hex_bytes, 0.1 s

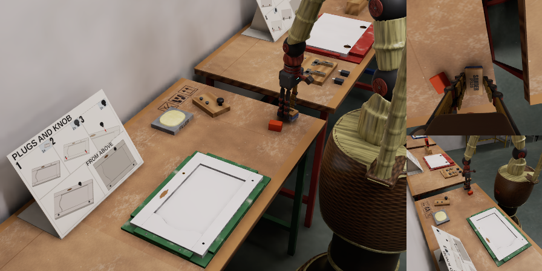R 321 1148 1713, 0 100 -1, 66 0 75, 45. Base. Camera 1189, -1 60 80, 100 1 0

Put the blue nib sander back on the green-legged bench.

8087FC81680080080083C800800800
